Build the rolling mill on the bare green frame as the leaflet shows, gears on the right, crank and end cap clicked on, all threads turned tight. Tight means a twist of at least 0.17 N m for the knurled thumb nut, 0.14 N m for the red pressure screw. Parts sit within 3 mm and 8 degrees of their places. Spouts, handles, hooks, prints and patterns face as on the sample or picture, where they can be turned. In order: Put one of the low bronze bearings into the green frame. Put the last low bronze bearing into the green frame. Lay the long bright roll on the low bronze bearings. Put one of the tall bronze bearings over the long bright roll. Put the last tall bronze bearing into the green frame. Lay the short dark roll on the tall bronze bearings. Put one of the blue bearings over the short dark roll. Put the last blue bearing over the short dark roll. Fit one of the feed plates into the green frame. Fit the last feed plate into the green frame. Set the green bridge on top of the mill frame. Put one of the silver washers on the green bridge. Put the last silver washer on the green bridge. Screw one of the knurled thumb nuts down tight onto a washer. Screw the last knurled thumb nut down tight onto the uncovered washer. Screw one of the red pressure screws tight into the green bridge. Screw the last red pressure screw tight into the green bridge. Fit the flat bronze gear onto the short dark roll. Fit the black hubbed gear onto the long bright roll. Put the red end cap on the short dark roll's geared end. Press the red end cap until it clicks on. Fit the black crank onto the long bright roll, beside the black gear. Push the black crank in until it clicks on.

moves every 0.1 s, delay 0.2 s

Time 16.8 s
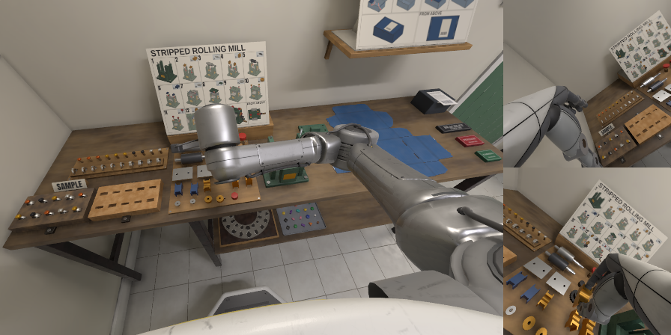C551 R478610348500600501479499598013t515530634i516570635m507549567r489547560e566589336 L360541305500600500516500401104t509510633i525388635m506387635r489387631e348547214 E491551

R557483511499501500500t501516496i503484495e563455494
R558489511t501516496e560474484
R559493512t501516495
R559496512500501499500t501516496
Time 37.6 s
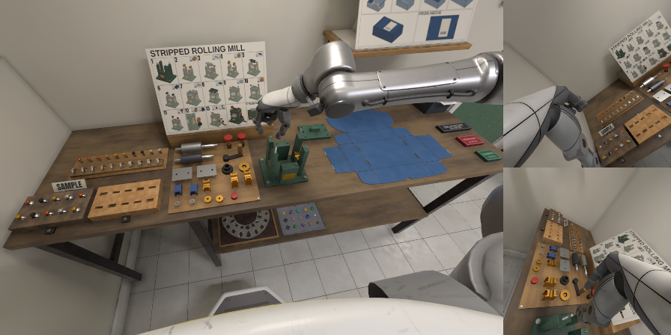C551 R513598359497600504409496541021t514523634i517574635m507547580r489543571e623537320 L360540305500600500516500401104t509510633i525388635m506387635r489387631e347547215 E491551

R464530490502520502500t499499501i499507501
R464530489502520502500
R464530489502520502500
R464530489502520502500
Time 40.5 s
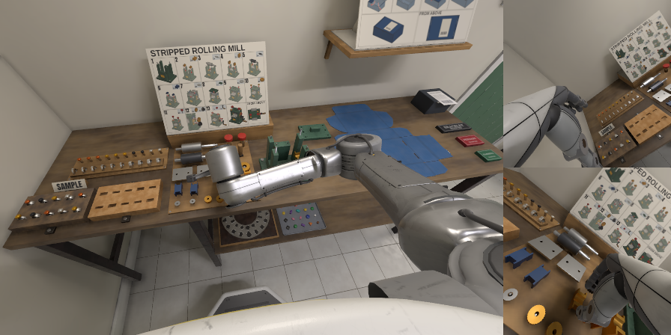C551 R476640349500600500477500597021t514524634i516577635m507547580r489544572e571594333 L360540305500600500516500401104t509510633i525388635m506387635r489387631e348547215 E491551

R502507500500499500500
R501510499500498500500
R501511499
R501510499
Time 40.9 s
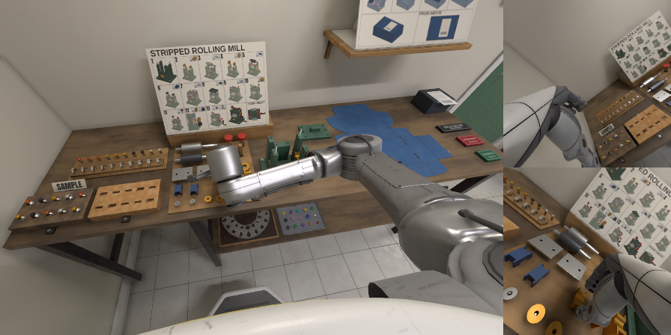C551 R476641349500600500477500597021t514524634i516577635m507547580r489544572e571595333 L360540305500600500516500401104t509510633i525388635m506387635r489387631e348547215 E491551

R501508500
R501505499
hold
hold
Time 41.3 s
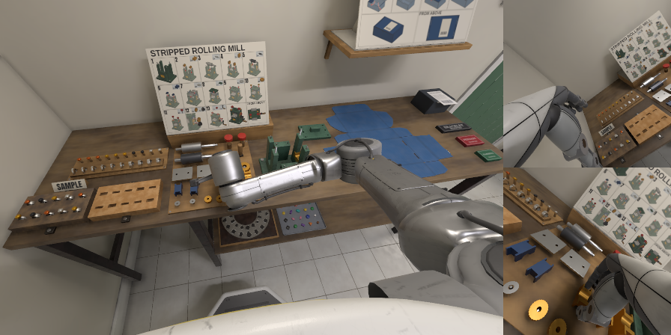C551 R476646349500600500476500597021t514524634i516577635m507547580r489544572e572597332 L360540305500600500516500401104t509510633i525388635m506387635r489387631e348547215 E491551

Rt500501500i500501500
Rt501504500i500497500
Rt501505500i500496500
Rt501505500
R501499500t501504500i500496500
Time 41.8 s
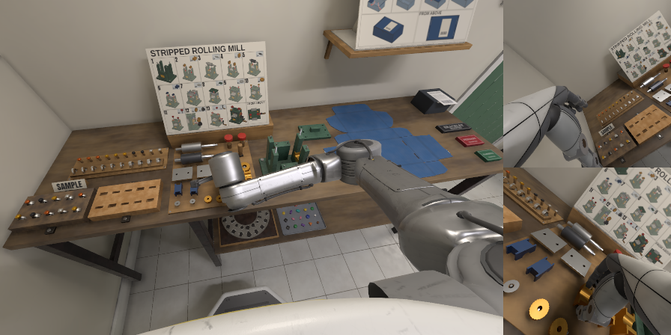C551 R476646349500600500476500597020t514526634i516577635m507547580r489544572e572597331 L360540305500600500516500401104t509510633i525388635m506387635r489387631e348547215 E491551

Rt501504500i500496500
Rt500499500i500496500
Rt500504499i500496499r500500499
Rt501511497i501490497m500500497r500500497
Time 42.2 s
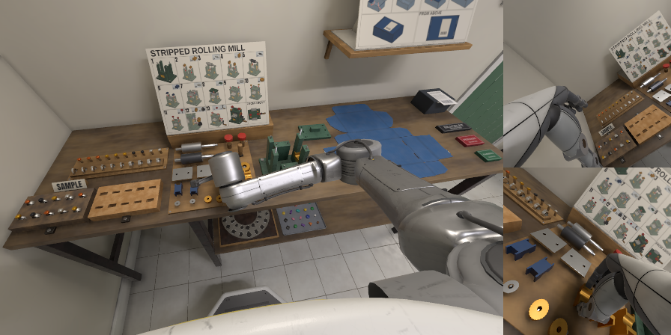C551 R476646349500600500476500597014t515530634i517573636m507547580r489544572e572597331 L360540305500600500516500401104t509510633i525388635m506387635r489387631e348547215 E491551

Rt502518495i502485496
Rt501517495i502486496m500500496r500500497
Rt501517495i502485496m500500497r500500497
Rt501517495m500500497r500500497
Rt501517495m500500497r500500497
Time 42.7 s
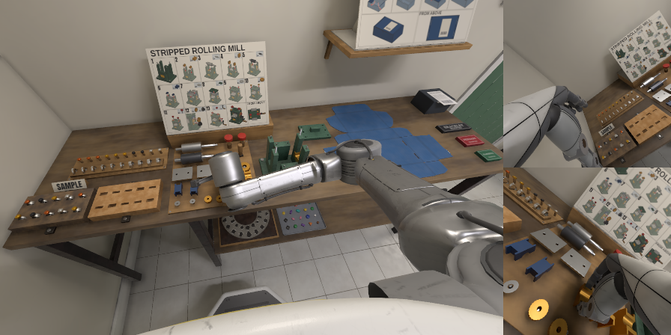C551 R476646349500600500476500597012t515531634i517571635m507547577r489544568e572597331 L360540305500600500516500401104t509510633i525388635m506387635r489387631e348547215 E491551

Rt501517495i502484495m500500497r500501497
Rt501516495m500500497r500501497
R501496499500501500500t501516495m500500497r500501497
R500491498500502500500t501517495m500500497
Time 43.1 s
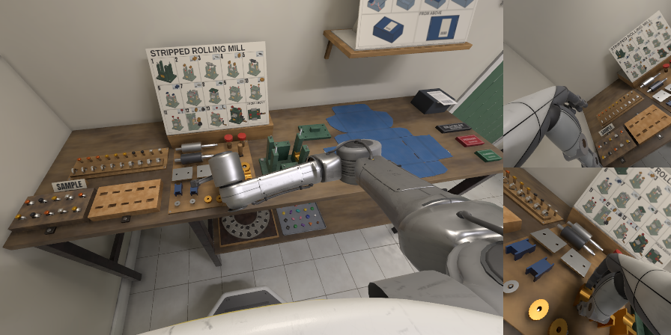C551 R476646349500600500476500597011t515532634i516571635m507547573r489544564e572597331 L360540305500600500516500401104t509510633i525388635m506387635r489387631e348547215 E491551

R499490497501506500500t501517495m500501497r500501498
R497493495501511500500t501517495e484503500
R496497494500516500500t501517495m500501499r499502499e478507498
R496498493500518500500t501517495
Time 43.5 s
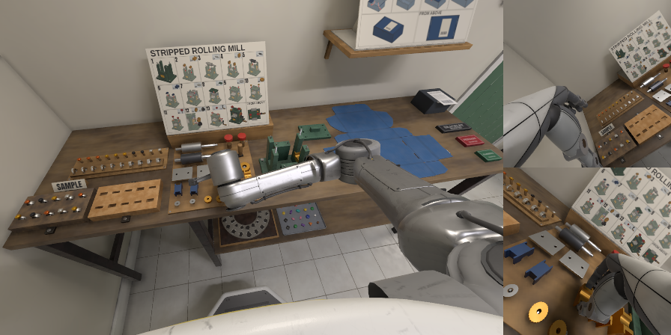C551 R476644349500600500479500598012t515532634i516571635m507547569r489545561e571597331 L360540305500600500516500401104t509510633i525388635m506387635r489387631e348547214 E491551

R496499493500519500500t501516495
R495499493500519500500t501516495
R495500493500518500500t501517495
R496501494500516500500t501517495
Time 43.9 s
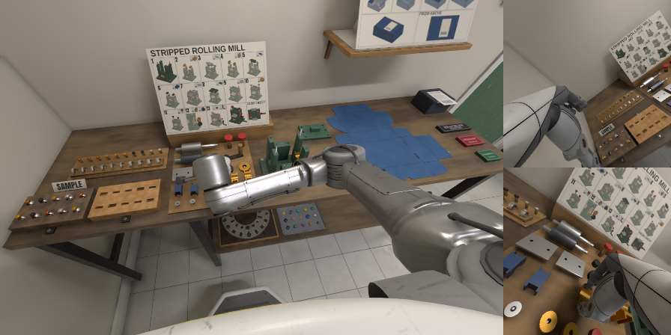C551 R474644347500600500500500600012t515532634i516571635m507548568r489547560e562602330 L360540305500600500516500401104t509510633i525388635m506387635r489387631e348547214 E491551

R498504496500511500500t501516495
R500507498t501516495e494502498
R501507499t501516495
Rt501516495
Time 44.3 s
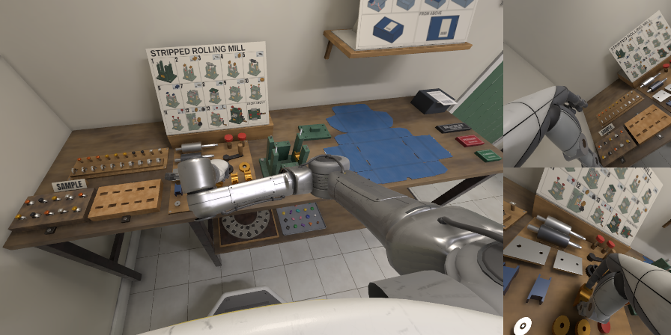C551 R472645345499600499525501597012t515532634i516571635m507548568r488547560e554607326 L360540305500600500516500401104t509510633i525388635m506387635r489387631e348547215 E491551

Rt501516495
Rt501517496
Rt500516496i502485496
Rt500508498i501493498
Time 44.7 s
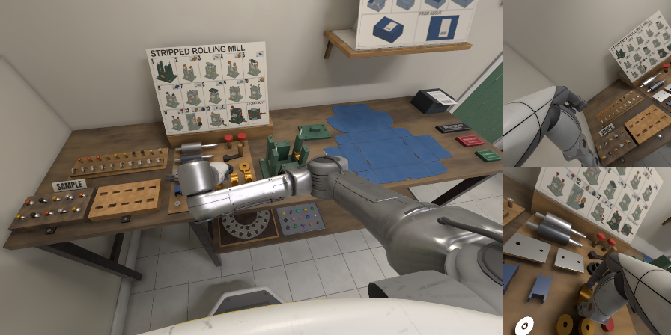C551 R472647344499600500526500597012t515531634i516571635m507548568r488547560e554607326 L360540305500600500516500401104t509510633i525388635m506387635r489387631e348547215 E491551

Rt500500499i501500500
Rt500499500i500501500
hold
Rt500499500i500501500
Ri500501500
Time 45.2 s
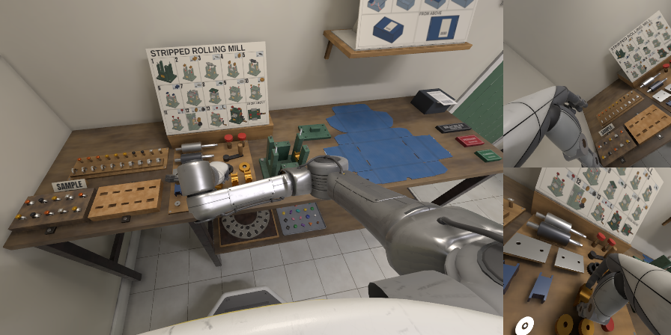C551 R472646344499600500526500597015t515529634i516573635m507548568r488547560e554607326 L360540305500600500516500401104t509510633i525388635m506387635r489387631e348547215 E491551

Rt500497500i500504500
Ri500503500
Rt500497500m500499504r500498504
Rt500498500m500499506r501497507
R501496500t500498500m500500506r501497507
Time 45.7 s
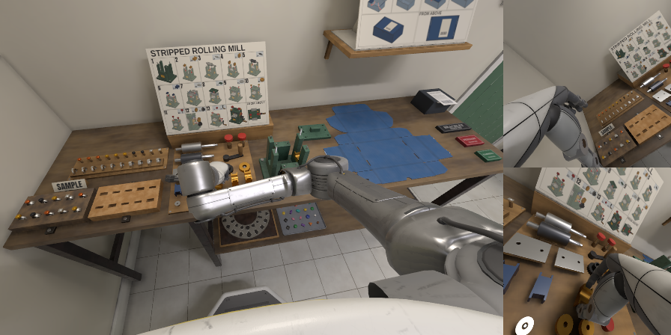C551 R472647344499600500526500597019t515527634i516576635m507548568r488547560e554607326 L360540305500600500516500401104t509510633i525388635m506387635r489387631e348547215 E491551

R501490500m500500507r500499506
R501483499m500500506r500500504e498481513
R501478499m500500502r500500503e498466522
R502478500m500500502e498464522
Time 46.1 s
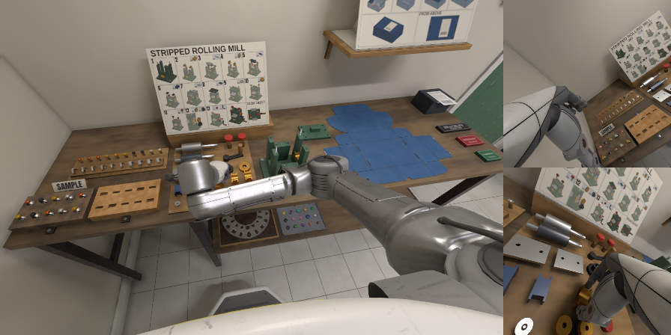C551 R472645345499600500526500597021t514525634i516577635m507547575r489544568e554606326 L360540305500600500516500401104t509510633i525388635m506387635r489387631e348547215 E491551

R501482499e497474515
R501489499e497485508
hold
R501498499
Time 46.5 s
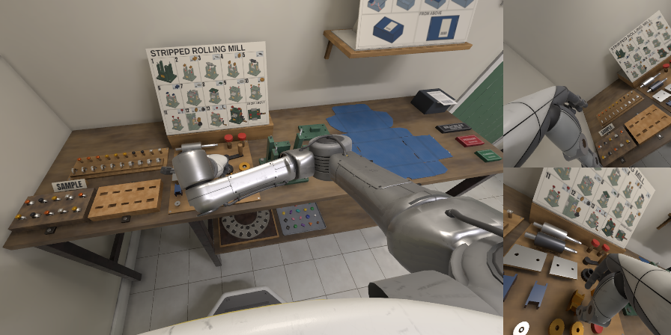C551 R472638345499600500526500597021t514525634i516577635m507547579r489544571e553594334 L360540305500600500516500401104t509510633i525388635m506387635r489387631e348547215 E491551

hold
hold
Rt500498501i500503501m499500502
Rt498490502i501512502m499499513r500499506
Rt496479502i503523502m498515537r499503530
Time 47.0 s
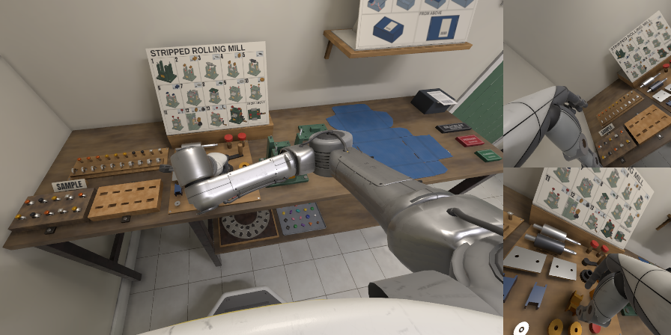C551 R472636344499600500526500597021t514524634i516577635m507547580r489544571e553593334 L360540305500600500516500401104t509510633i525388635m506387635r489387631e348547215 E491551

Rt496472499i506527500m498547550r498534555
Rt496477497i505520498m499558538r497564550
Ri505512497m502546515r500562525
Ri503505499m502524502r502531503
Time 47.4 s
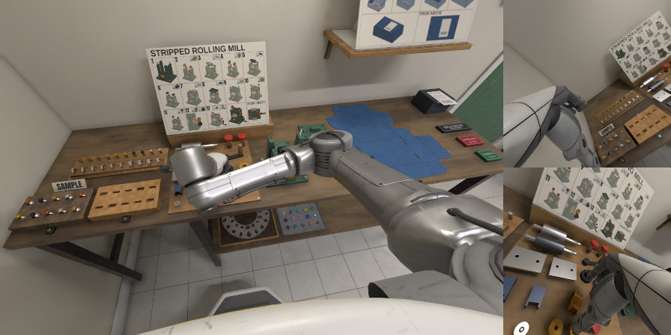C551 R472636344499600500526500597076t510499635i521604637m504577629r487561620e553593334 L360540305500600500516500401104t509510633i525388635m506387635r489387631e348547215 E491551

Rm501510499r502513498
Rt500501500i501499500m500501499r501503499
R501498499500498500500t501505501i500494501m500495500r500498500
R501497499500495500500t501508500i500491500m500491500r500492500e502489505
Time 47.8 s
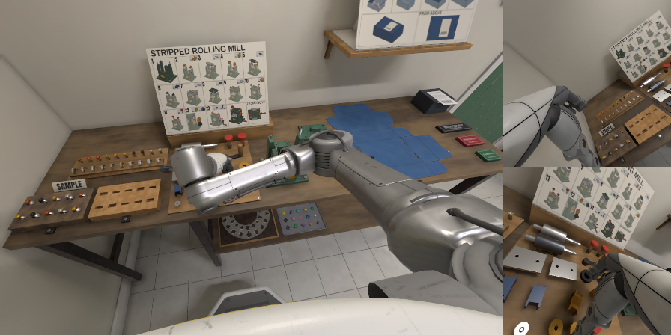C551 R472636344499600500526500597104t509491633i525612635m506612635r489610632e553593334 L360540305500600500516500401104t509510633i525388635m506387635r489387631e348547215 E491551

R501497499500491500500t502509500i500490500m500490500r500490500e506484508
R501498499500487500500t502510500i500490500m500490500r500489500
R501499498500484500500t502510500i500490500m500490500r500489500
R501499498500482500500t502510500i500490500m500489500r500489500
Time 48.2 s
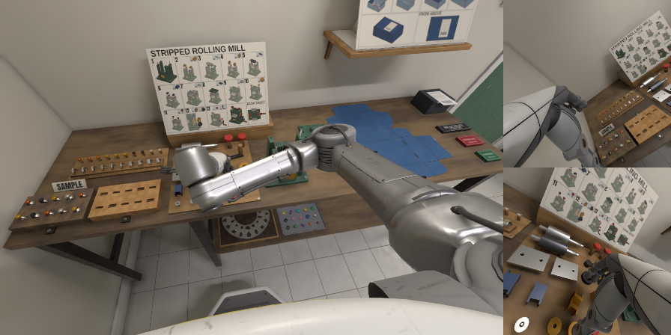C551 R472636344500600500517500599084t510501634i525601635m506601635r489601631e555589336 L360540305500600500516500401104t509510633i525388635m506387635r489387631e348547215 E491551

R501500498500481500500t502510500i500490500m500489500r500490500
R502501499500480500500t502511500i500490500m500489500r500490500
R501502499500480501500t502511500i500489500m500490500r500490500e518488504
R501501498500481501500t502510500i500489500m500490500r500489500
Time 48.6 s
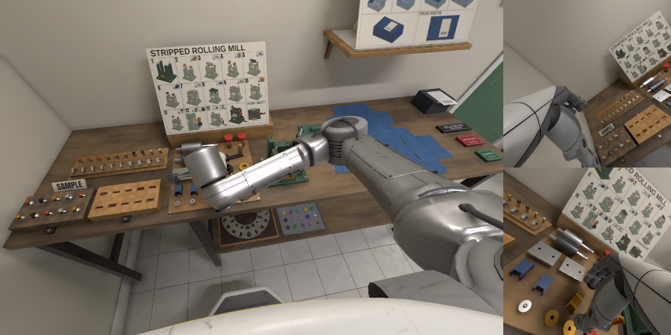C551 R472636344501600500491500600058t512513634i525587636m506587635r489587631e560585338 L360540305500600500516500401104t509510633i525388635m506387635r489387631e348547215 E491551

R501501498500481501500t501509500i500495500m500495500r500495500
R501501498500481501500t500502500i500496500m500495500r500496500
R501501498500481500500t500502500
R501501498500481500500i500497500m500499500e515488502
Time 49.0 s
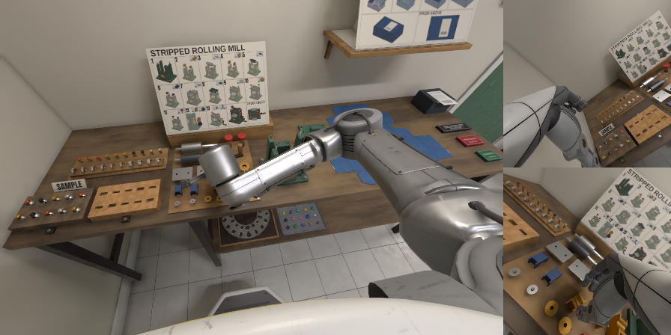C551 R472636344500600500464500593035t514526634i525576636m506577635r489576632e567581339 L360540305500600500516500401104t509510633i525388635m506387635r489387631e348547215 E491551

R501501499500481501500t500508499i500495499m500498499
R501501499500481501500t500501500i500499500m501500500
R501502498500481500500t500503500i500498500m500498500
R501501498500481500500t500498500i500502500m500501500
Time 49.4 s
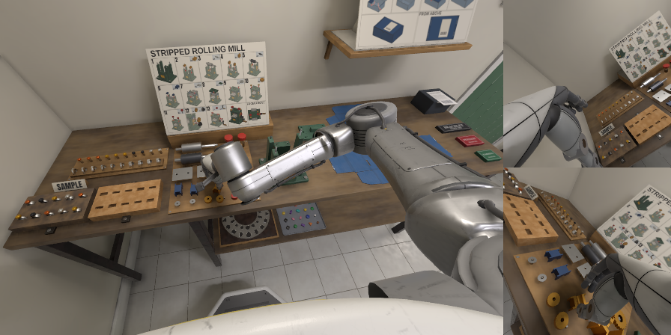C551 R472638343500600500440500580027t515530634i525572635m506574635r489575631e574577340 L360541305500600500516500401104t509510633i525388635m506387635r489387631e348547215 E491551

R501501499499481501500t500498500
R501501499499481501500i500502500m500501500e509485502
R501502498500481500500
R501502498500481500500
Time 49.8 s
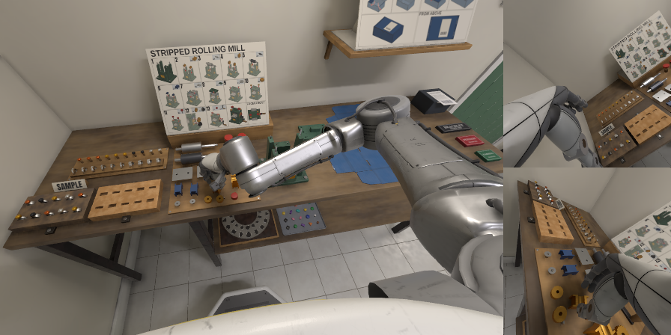C551 R472638343500600500421500561030t515528634i525573635m506574635r489575631e579573340 L360541305500600500516500401104t509510633i525388635m506387635r489387631e348547214 E491551

R501503498500481500500
R501502499500483501500
R501503499499486501500
R501503499499490500500
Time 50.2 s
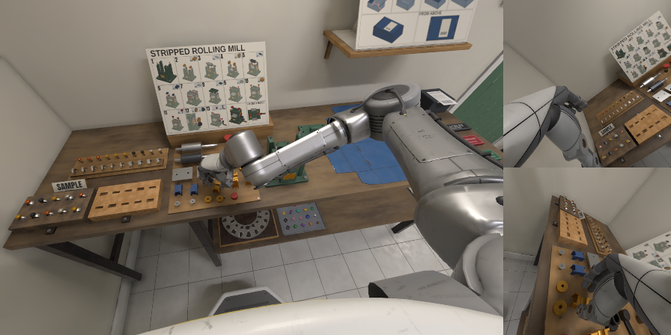C551 R471640342500600501407500537031t515527634i525574635m506574635r489575631e581567341 L360540305500600500516500401104t509510633i525388635m506387635r489387631e348547214 E491551

R501503499500495500500
hold
hold
R501499499500500500500
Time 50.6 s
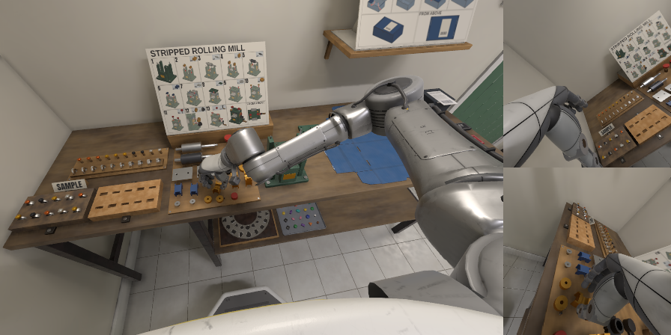C551 R472641342500600500403500526031t515527634i525574635m506574635r489575631e580563342 L360541305500600500516500401104t509510633i525388635m506387635r489387631e348547214 E491551

R501503499500498500500
R501507499500496500500
R501510499
R501511499t500501500i500499500m500499500r500498500
R502510499i501500500m500500501r500497500
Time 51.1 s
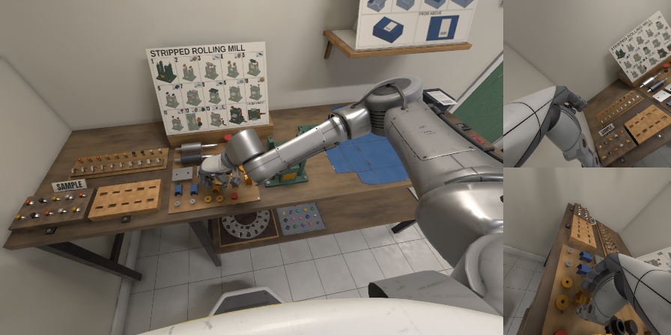C551 R471643342500600500403500524031t515527634i525574635m506574635r489575631e580564342 L360540305500600500516500401104t509510633i525388635m506387635r489387631e348547214 E491551

R502507499t500507499i500496500m500498500
R501504500t500500501i500499500m500499500
Rt499500500m500499499
Rt501510498i499494499m500495499
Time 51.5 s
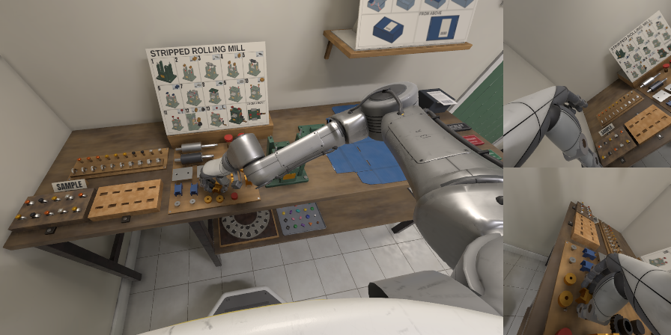C551 R472647342500600500403500523028t515529634i525573635m506574636r489572631e580567341 L360540305500600500516500401104t509510633i525388635m506387635r489387631e348547214 E491551

Rt500501500i500499500m500499500r500498500
Rt500497501i500497501m500496501r500495500
Rt500502500i500498500m500499500r500494500
Rt501515496i499491497m500496498
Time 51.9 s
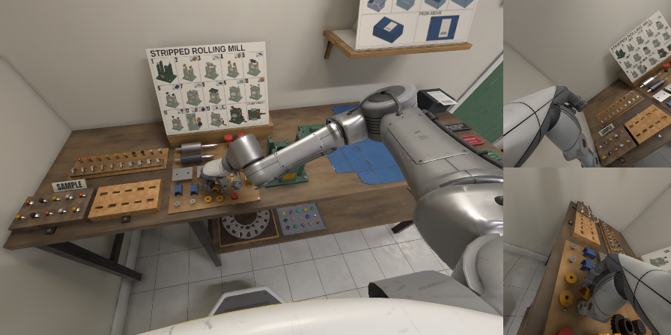C551 R471648342500600500403500523021t516533633i525570635m506570635r489572631e580568341 L360540305500600500516500401104t509510633i525388635m506387635r489387631e348547214 E491551

Rt503527491i498486495m500493497r500496500
Rt503528490i498485495r500494498
Rt502526490m500493498
Rt502526491i499484495r500493498
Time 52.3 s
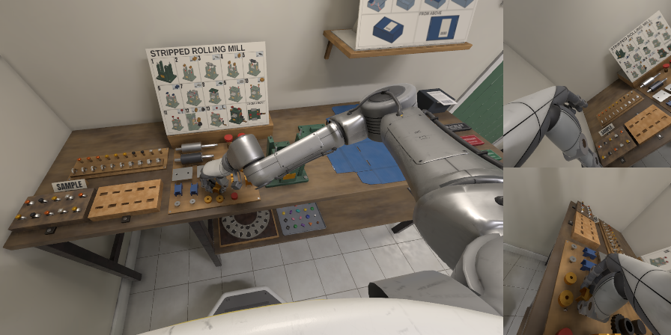C551 R471648342500600500403500523018t516534634i524568635m506568634r489567632e580568341 L360540305500600500516500401104t509510633i525388635m506387635r489387631e348547214 E491551

Rt502526490r500494498
Rt502526490
Rt502526490
R501497499t502527490
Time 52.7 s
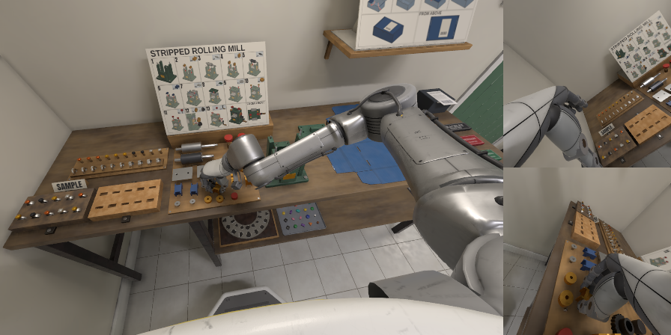C551 R471648342500600500403500523018t516534634i525567635m507567635r489566632e580568341 L360540305500600500516500401104t509510633i525388635m506387635r489387631e348547214 E491551

R501490499t502526490
R502480499t502526490e500479504
R505466501500499500500t502526490e502465505
R510455503500498500500t502526490
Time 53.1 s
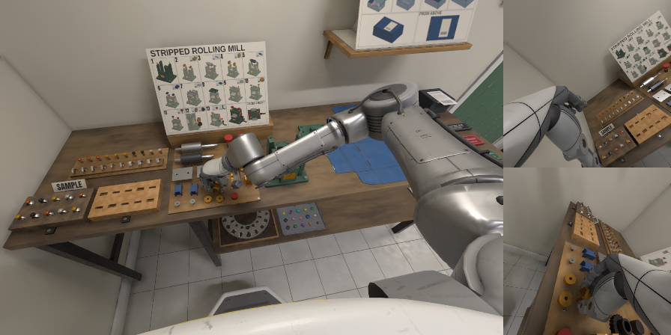C551 R472645342500600500403500523018t516534634i525567635m507567635r489566632e580567341 L360540305500600500516500401104t509510633i525388635m506387635r489387631e348547214 E491551

R523453508500495500500t502526490
R536458513500491500500t502526490
R545463517500489500500t502526490
R547467519499489500500t502526490
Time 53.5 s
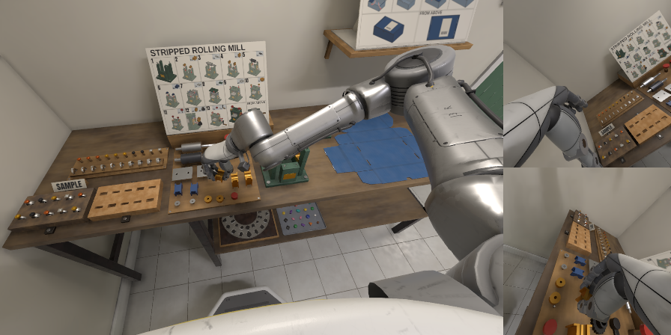C551 R478629344500600500402500518018t516534634i525567635m507567635r489566632e584550342 L360540305500600500516500401104t509510633i525388635m506387635r489387631e348547214 E491551

R544471518499490499500t502526490e505423482
R540473518500491499500t502526490e503438482
R539473517501491499500t502526490e519472483
R544473516500490499500t502526490e536502483
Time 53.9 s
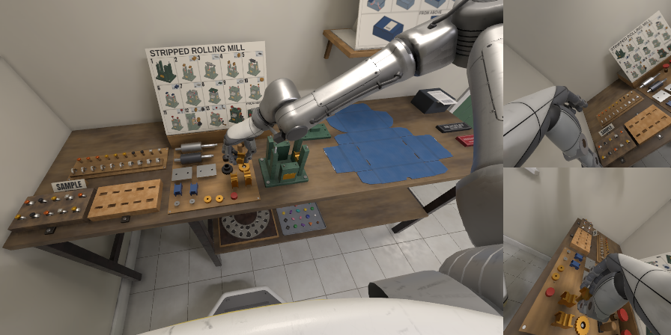C551 R495616352500600500400500503017t516534634i525567635m507567635r489566632e593523336 L360540305500600500516500401104t509510633i525388635m506387635r489387631e347547214 E491551

R548475516499489500500t502526490e542516483
R547483517499489500500t502526490e534518486
R537495514500491500500t502526490
R520507507500494499500t502526490
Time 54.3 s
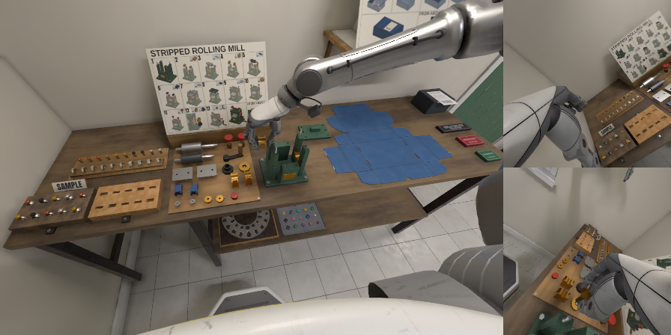C551 R513607359499600500401499489017t516534634i525567635m507567635r489566632e606518328 L360540305500600500516500401104t509510633i525388635m506387635r489387631e348547214 E491551

R507512502t502526490
R502508500t502526490
Rt502526490
R502499499t502526490
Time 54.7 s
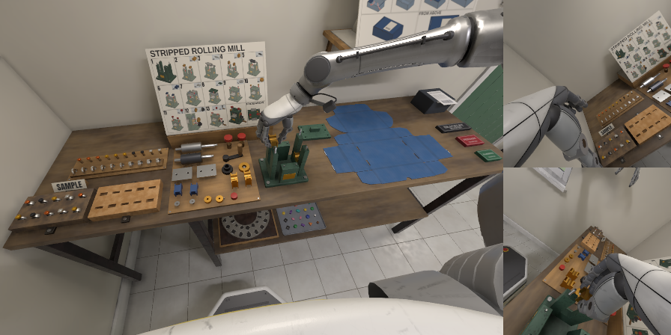C551 R520609362500600500402500482017t516534634i525567635m507567635r489566632e612523326 L360541305500600500516500401104t509510633i525388635m506387635r489387631e348547214 E491551

Rt502526490
Rt502526490
R501501499500498500500t502526490
R501503499501497501500t502526490
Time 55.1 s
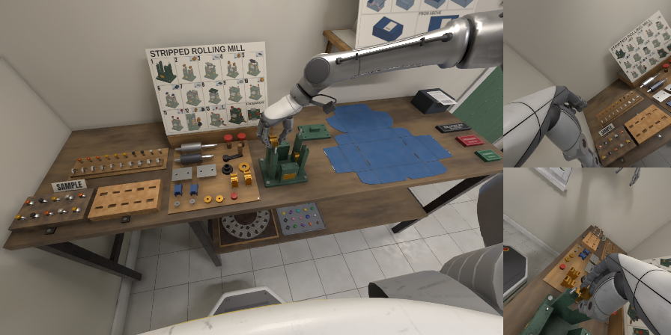C551 R520610362500600500402500482017t516534634i525567635m507567635r489566632e612524326 L360540305500600500516500401104t509510633i525388635m506387635r489387631e347547214 E491551

R501504499501496501500t502526490r500493497
R501505499t502526490
R501507499t502526490r500494498
R501511499t502526490
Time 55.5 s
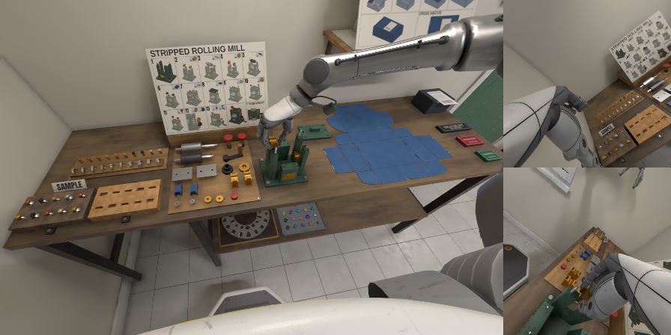C551 R520611362500600501402500478017t516534634i525567635m507567635r489566632e612525326 L360541305500600500516500401104t509510633i525388635m506387635r489387631e348547214 E491551

R501518499t502526490e496510505
R501525499t501526490e495512506
R501531499t501526490e493516508
R501533499t501526490e493518508
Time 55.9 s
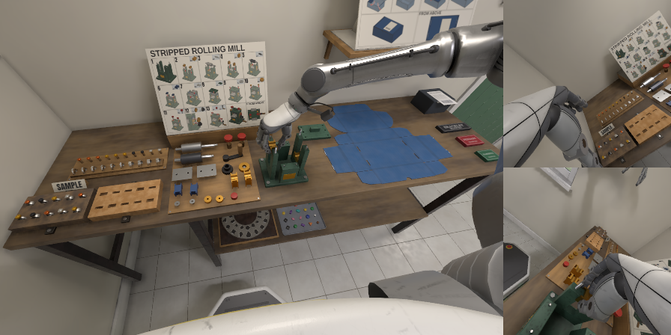C551 R520617362500600501402500478017t516534634i525567635m507567635r489566632e611528328 L360540305500600500516500401104t509510633i525388635m506387635r489387631e348547214 E491551

R501532499t501526490e494519507
R501525499t501526490e494515506
R501516499t501526490
R501508498t501526490
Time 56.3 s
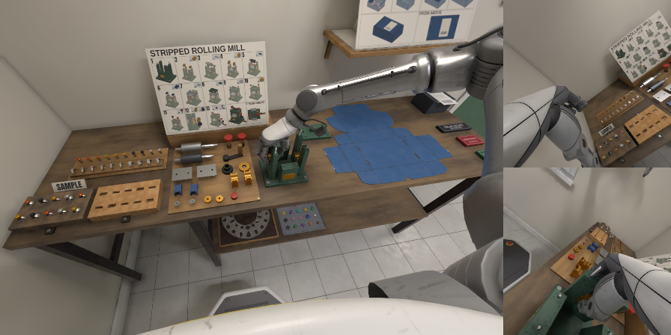C551 R520630362500600501402500478017t516534634i525567635m507567635r489566632e609535330 L360540305500600500516500401104t509510633i525388635m506387635r489387631e348547214 E491551

R501503499t501526490
R501500499t501526490
Rt501526490
Rt501526490
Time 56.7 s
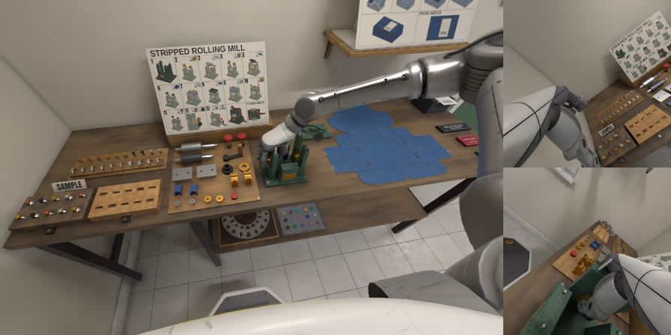C551 R520634362500600501402500478017t516534634i525567635m507567635r489566632e608537331 L360540305500600500516500401104t509510633i525388635m506387635r489387631e348547214 E491551

Rt500515496i499492498m500497499r500496499
Rt500501500i500499500m500499500r500499500
Rt500499500i500501500m500501500r500501500
hold
Rt500500499i500501500m500501500r500501500
Ri500501500m500501500r500501500
